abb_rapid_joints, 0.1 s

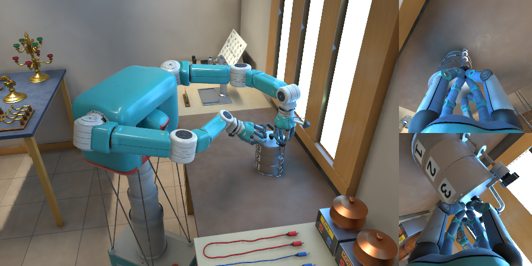R joints 88 -2 -81 71 27 -54 76, 503 237 957, 68 50 -53, 41 33 85, 7, tips 0 -10 123, 10 0 123, 0 10 123, -10 0 124. L joints 84 40 -66 61 -93 94 -20, 591 227 977, 1 0 -100, 55 -83 0, 5, tips 0 9 123, 10 0 123, 0 -10 123, -10 0 123. Torso joints 436. Base. Camera 798 -953 1761, -38 75 -54, 90 43 -3
T_ROB_R: MoveAbsJ [87.7,-2.3,-81.3,70.7,26.7,-54.3,75.7], vmax, fine, tool0;
T_ROB_R: g_MoveTo 6.8;
T_ROB_R: Set_thumb [0.0,-10.0,123.2];
T_ROB_R: Set_index [10.2,0.0,123.3];
T_ROB_R: Set_middle [0.0,10.1,123.2];
T_ROB_R: Set_ring [-10.3,0.0,123.6];
T_ROB_L: MoveAbsJ [83.6,40.1,-66.2,60.8,-93.1,93.8,-19.7], vmax, fine, tool0;
T_ROB_L: g_MoveTo 5.3;
T_ROB_L: Set_thumb [0.0,9.2,122.6];
T_ROB_L: Set_index [9.7,0.0,122.6];
T_ROB_L: Set_middle [0.0,-9.5,122.6];
T_ROB_L: Set_ring [-9.8,0.0,122.6];
Set_torso [436.2];
Set_base [0.0,0.0,0.0];

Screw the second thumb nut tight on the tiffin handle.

T_ROB_R: MoveAbsJ [87.3,-2.6,-81.7,70.0,26.7,-53.9,75.8], vmax, fine, tool0;
T_ROB_R: g_MoveTo 22.0;
T_ROB_R: Set_thumb [0.0,-25.3,128.1];
T_ROB_R: Set_index [10.6,0.0,123.3];
T_ROB_R: Set_middle [0.0,9.8,123.6];
T_ROB_R: Set_ring [-10.6,0.0,123.3];
T_ROB_L: MoveAbsJ [83.3,40.2,-66.9,60.6,-92.8,93.0,-49.6], vmax, fine, tool0;
T_ROB_L: g_MoveTo 9.7;
T_ROB_L: Set_thumb [0.0,11.9,123.7];
T_ROB_L: Set_index [12.1,0.0,123.6];
T_ROB_L: Set_middle [0.0,-11.2,123.4];
T_ROB_L: Set_ring [-11.8,0.0,123.7];
